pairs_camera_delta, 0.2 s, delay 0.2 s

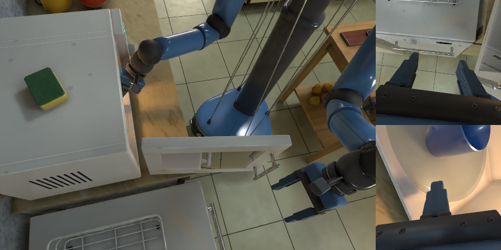R -262 -91 816, -64 61 46, -70 -23 -67, 0. L 238 190 560, -55 56 62, -20 -81 55, 68. Camera 755, 7 -42 -90

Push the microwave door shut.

R: position x=+86 y=-34 z=+9 rotation rx=+1.5 ry=+4.5 rz=-3.0 grip=+40 | L: position x=-33 y=-85 z=-2 rotation rx=+5.1 ry=-8.4 rz=+4.7 grip=-68
